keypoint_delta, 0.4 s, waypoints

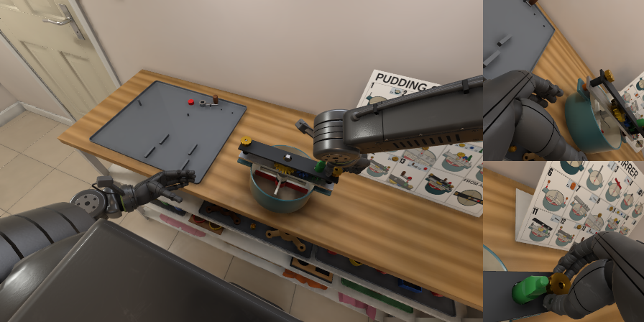R 228 428 285, 0 100 -1, 88 1 47, 23, tips 13 20 105, 19 55 105, 5 56 105, -8 34 50, -18 33 45. L -139 463 260, 99 3 -12, -10 -36 -93, 81, tips 13 10 103, 18 -89 104, 3 -90 105, -11 -90 102, -24 -88 86. Base. Camera 589, 0 81 59, 100 0 0

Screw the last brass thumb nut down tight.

R499500500525501469476501530t499498499i500504500m500503500r500500505l500500503 L500500500500500499500500500 B500500500
